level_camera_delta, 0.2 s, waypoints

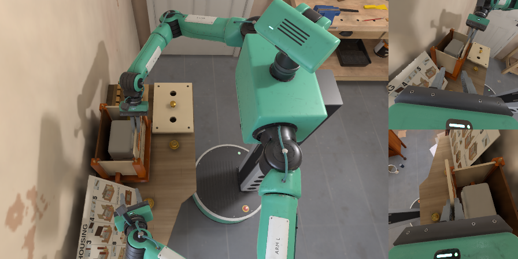R -200 999 489, 2 82 -57, -100 0 -3, 7. L -180 916 195, -29 53 79, 94 0 35, 40. Base. Camera 1283, 4 90 44, 100 -5 0

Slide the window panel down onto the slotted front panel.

R499535500500500500493 L500500500 B500500500
